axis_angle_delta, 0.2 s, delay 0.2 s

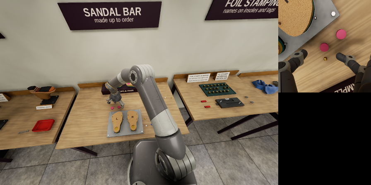R 562 369 883, -1 0 -100, 57 82 -1, 78, tips 0 -60 176, 30 124 157, 0 41 171, -30 125 157. Base. Camera 18 156 1701, 65 -1 -76, -1 -100 0

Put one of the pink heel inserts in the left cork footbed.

position: 0.0 0.1 -0.1; rotation: 0.12 -0.99 -0.06 0.5; gripper: 5.4; thumb: 0.0 1.6 -0.8; index: 0.0 0.0 0.0; middle: 0.0 -1.0 -1.1; ring: 0.0 0.0 0.0
base: 0.0 0.0 0.0
